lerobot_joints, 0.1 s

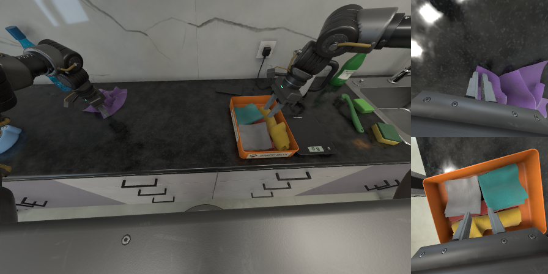R joints 117 45 -120 104 -62 26 61, 509 -285 116, -6 27 -96, 100 1 -5, 37. L joints 98 36 -123 53 -70 21 -113, 632 474 14, 2 1 -100, 67 74 2, 8. Torso joints 689. Base. Head -3 56. Camera 120 -4 522, 56 -3 -83, -5 -100 0
{"right_j1.pos": 116.8, "right_j2.pos": 44.6, "right_j3.pos": -120.4, "right_j4.pos": 104.5, "right_j5.pos": -62.1, "right_j6.pos": 26.3, "right_j7.pos": 61.4, "right_grip.pos": 34, "left_j1.pos": 98.1, "left_j2.pos": 36.0, "left_j3.pos": -122.8, "left_j4.pos": 52.9, "left_j5.pos": -69.7, "left_j6.pos": 20.8, "left_j7.pos": -113.1, "left_grip.pos": 7, "t1.pos": 688.6, "forward.pos": 0.0, "left.pos": 0.0, "turn_left.pos": 0.0, "pan.pos": -3.1, "tilt.pos": 56.1}

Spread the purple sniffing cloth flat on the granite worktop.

{"right_j1.pos": 116.8, "right_j2.pos": 44.4, "right_j3.pos": -120.4, "right_j4.pos": 104.3, "right_j5.pos": -62.1, "right_j6.pos": 26.3, "right_j7.pos": 61.4, "right_grip.pos": 34, "left_j1.pos": 97.9, "left_j2.pos": 38.5, "left_j3.pos": -119.6, "left_j4.pos": 59.2, "left_j5.pos": -70.9, "left_j6.pos": 17.2, "left_j7.pos": -105.1, "left_grip.pos": 8, "t1.pos": 688.3, "forward.pos": 0.0, "left.pos": 0.0, "turn_left.pos": 0.0, "pan.pos": -3.1, "tilt.pos": 56.1}
